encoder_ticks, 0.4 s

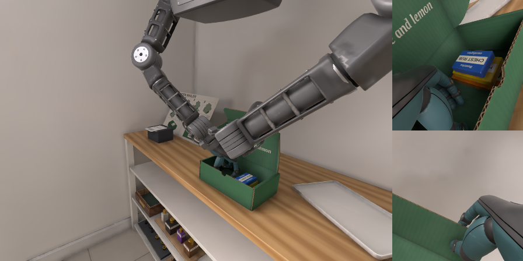R joints -36 39 -71 91 51 92 -41, 64 -135 1037, 85 21 -48, 50 -2 87, 0, tips 16 42 122, 22 55 125, 1 53 126, -13 53 122. L joints -30 13 -58 77 109 29 -107, 33 -32 797, 0 -1 -100, -81 59 0, 30, tips 12 -23 124, 23 -67 125, 6 -69 125, -10 -41 65. Torso joints 722. Base. Camera -508 -445 1185, 65 71 -29, 74 -67 3
1636,2496,1245,3088,2623,3100,1579,0,16,42,122,22,55,125,1,53,126,-13,53,122,1701,2195,1390,2923,3286,2374,834,30,12,-23,124,23,-67,125,6,-69,125,-10,-41,65,722,0,0,2048

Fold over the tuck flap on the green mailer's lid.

1658,2435,1247,2963,2585,3167,1618,0,17,62,113,20,43,119,5,41,119,-12,46,119,1707,2192,1390,2905,3255,2371,867,30,15,-25,125,23,-69,126,6,-69,125,-10,-40,64,720,0,0,2048
